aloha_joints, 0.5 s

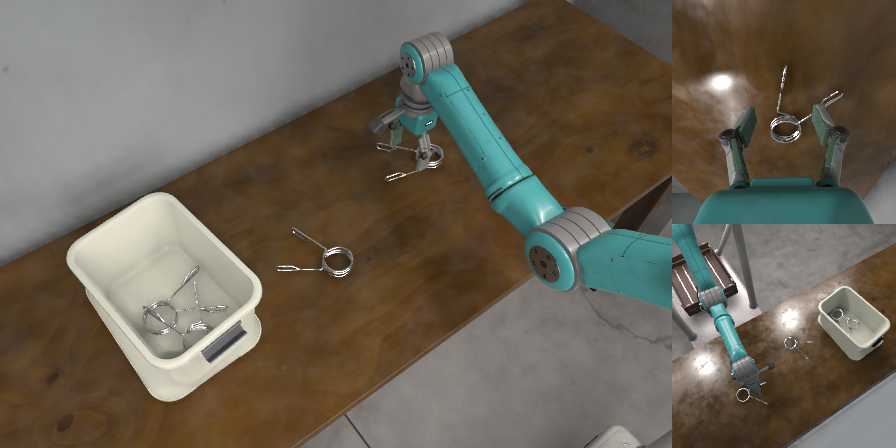R joints 5 42 68 2 -109 -94, 1014 -54 63, 1 4 -100, 100 -1 0, 72. Camera 431 550 961, 47 -34 -81, -59 -81 0
[0.087, 0.729, 1.181, 0.039, -1.905, -1.639, 0.75]

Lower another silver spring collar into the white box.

[0.162, 0.739, 1.120, 0.002, -1.854, -1.593, 0.75]
